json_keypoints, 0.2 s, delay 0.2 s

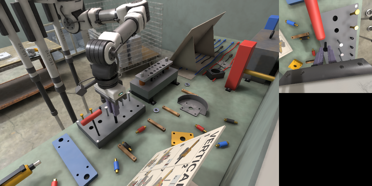R 674 -299 949, 0 0 -100, -97 25 0, 15. Base. Camera 966 -596 1343, -41 67 -62, 87 48 -5
{"arm": {"points": [674.4, -300.0, 1069.2, 691.2, -303.7, 949.1, 657.4, -295.1, 949.2]}, "base": [0.0, 0.0, 0.000]}

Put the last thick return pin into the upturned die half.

{"arm": {"points": [674.6, -299.1, 1101.8, 689.0, -302.2, 981.8, 660.1, -294.8, 981.8]}, "base": [0.3, 0.0, 0.000]}
